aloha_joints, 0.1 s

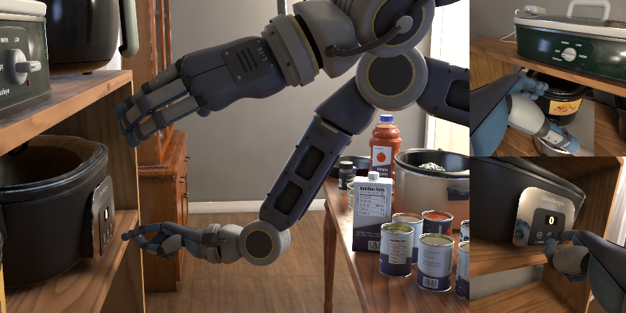R joints -19 66 11 86 -1 -52 33, 848 219 953, 46 68 -57, 86 -19 47, 0, tips 28 65 80, 24 93 102, 5 34 53, -8 32 49. L joints 35 -12 -5 138 25 -11 41, 539 407 1257, 81 4 -58, 2 -100 -4, 81, tips 13 10 103, 18 -89 104, 3 -89 105, -11 -90 102. Torso joints 611. Camera 134 747 1330, 67 -71 -22, -73 -68 -1
[0.617, -0.214, -0.089, 2.416, 0.444, -0.196, 0.714, 1.00, 0.013, 0.010, 0.103, 0.018, -0.089, 0.104, 0.003, -0.089, 0.105, -0.011, -0.090, 0.102, -0.335, 1.156, 0.195, 1.501, -0.009, -0.903, 0.580, 0.00, 0.028, 0.065, 0.080, 0.024, 0.093, 0.102, 0.005, 0.034, 0.053, -0.008, 0.032, 0.049, 0.611]

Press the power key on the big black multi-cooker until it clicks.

[0.616, -0.215, -0.089, 2.416, 0.444, -0.196, 0.714, 1.00, 0.013, 0.010, 0.103, 0.018, -0.089, 0.104, 0.003, -0.089, 0.105, -0.011, -0.090, 0.102, -0.353, 1.187, 0.192, 1.411, 0.006, -0.847, 0.564, 0.00, 0.028, 0.066, 0.080, 0.025, 0.093, 0.102, 0.005, 0.034, 0.053, -0.009, 0.032, 0.049, 0.611]
